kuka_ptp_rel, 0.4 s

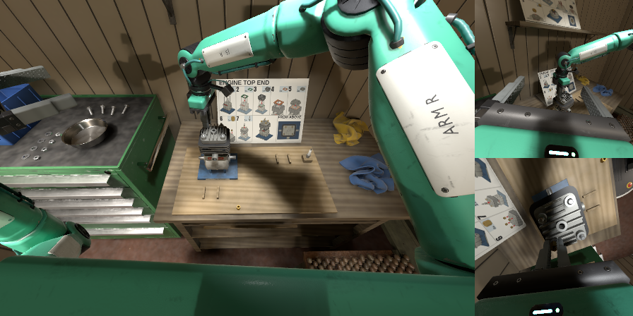R joints 117 -11 -128 67 -45 67 160, 618 135 243, 0 0 -100, -98 18 0, 12. L joints 26 34 44 140 -89 91 -4, 416 352 481, 79 -61 -7, -61 -78 -10, 110. Torso joints 655. Base. Head 2 50. Camera 132 6 641, 64 2 -77, 4 -100 0

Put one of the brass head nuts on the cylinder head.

R: PTP_REL {A1 0.49, A2 -0.51, A3 -1.08, A4 -0.19, A5 1.35, A6 -0.50, A7 7.10}
R: GRIP(0.2)
